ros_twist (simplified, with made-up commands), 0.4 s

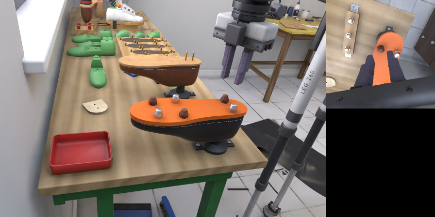R 568 -134 180, 0 0 -100, -17 98 0, 25. Camera 998 188 395, -52 -67 -53, -82 56 10

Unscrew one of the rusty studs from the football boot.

twist: {linear: {x: 0.009, y: 0.000, z: -0.077}, angular: {x: 0.00, y: 0.00, z: 0.02}}
gripper: {position: 0.025}
